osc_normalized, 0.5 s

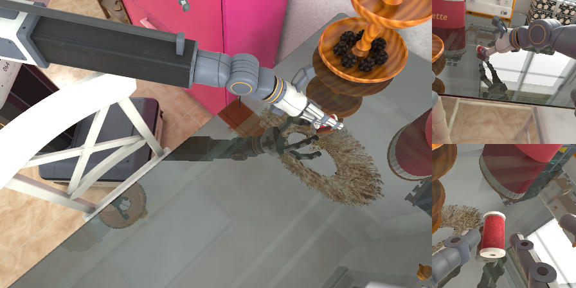R 925 -231 56, 82 -4 -57, 25 -88 41, 52, tips 0 -32 146, 12 61 146, -12 13 156. L 647 7 215, 61 -71 -35, -72 -68 14, 126, tips 0 75 145, 12 -74 147, -12 -74 147. Camera 713 -570 625, -8 41 -91, 100 4 -6

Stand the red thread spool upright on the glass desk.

[0.003, -0.017, 0.003, 0.021, -0.003, 0.003, 0.19, 0.000, 0.000, 0.000, 0.000, 0.000, 0.000, 0.000, 0.000, 0.000, 0.000, 0.000, 0.000, 0.000, 0.000, 0.000, -1.00, 0.000, 0.000, 0.000, 0.000, 0.000, 0.000, 0.000, 0.000, 0.000]
